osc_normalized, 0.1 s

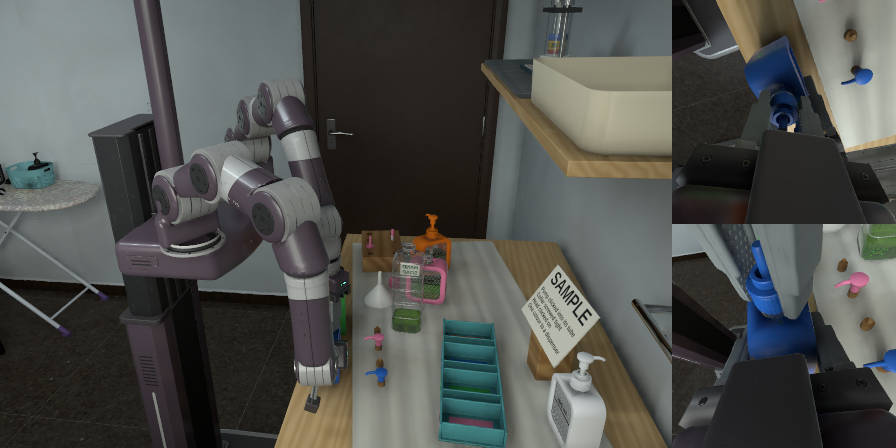R 331 -199 75, -10 87 -49, 99 12 0, 58. L 331 -185 132, 0 0 -100, 88 -48 0, 31. Base. Camera 518 -1069 742, -16 90 -40, 99 17 -3

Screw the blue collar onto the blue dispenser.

[0.000, 0.000, 0.000, 0.000, 0.000, 0.000, -0.02, 0.000, 0.000, 0.000, -0.001, 0.002, -0.341, 1.00, 0.000, 0.000, 0.000]
